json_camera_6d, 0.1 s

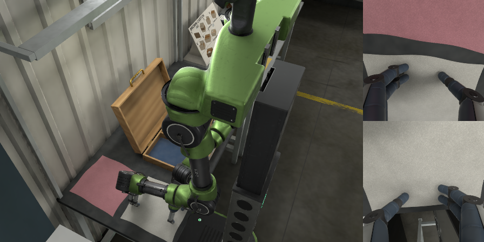R -22 418 1451, 0 68 73, 45 -65 61, 58, tips 0 -38 146, 12 37 147, -12 37 147. L -194 353 1512, 0 69 72, 45 -64 62, 58, tips 0 38 146, 12 -38 147, -12 -36 147. Base. Camera 1357, 0 -69 -73
{"right": {"position": [-0.022, 0.418, 1.451], "rotation": [-0.893, -0.327, 0.309, 0.449, -0.653, 0.610], "gripper": 0.058, "thumb": [0.000, -0.038, 0.146], "index": [0.012, 0.037, 0.147], "middle": [-0.012, 0.037, 0.147]}, "left": {"position": [-0.194, 0.353, 1.512], "rotation": [-0.895, -0.323, 0.309, 0.447, -0.643, 0.622], "gripper": 0.058, "thumb": [0.000, 0.038, 0.146], "index": [0.012, -0.038, 0.147], "middle": [-0.012, -0.036, 0.147]}, "base": [0.000, 0.000, 0.000]}

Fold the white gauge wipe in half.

{"right": {"position": [-0.021, 0.419, 1.453], "rotation": [-0.894, -0.324, 0.309, 0.448, -0.661, 0.603], "gripper": 0.039, "thumb": [0.000, -0.033, 0.146], "index": [0.012, 0.032, 0.147], "middle": [-0.012, 0.032, 0.147]}, "left": {"position": [-0.194, 0.355, 1.514], "rotation": [-0.896, -0.321, 0.308, 0.445, -0.639, 0.628], "gripper": 0.040, "thumb": [0.000, 0.033, 0.146], "index": [0.012, -0.033, 0.147], "middle": [-0.012, -0.031, 0.147]}, "base": [0.000, 0.000, 0.000]}
